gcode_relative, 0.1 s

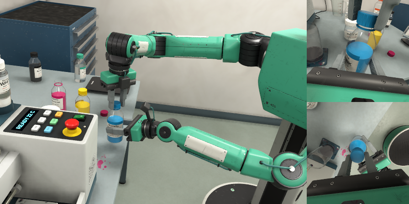R 612 -409 185, 0 0 -100, -100 6 0, 34. L 613 -416 92, 43 -87 -25, -90 -45 0, 55. Camera 1129 266 650, -64 -62 -46, -73 67 11

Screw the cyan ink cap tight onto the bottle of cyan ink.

T1 G91 G1 X-0.1 Y-0.1 Z0.4 A0.1 B-0.1 C-0.2 S0.0
T2 G91 G1 X0.1 Y0.6 Z0.4 A-0.1 B0.2 C-0.2 S44.8
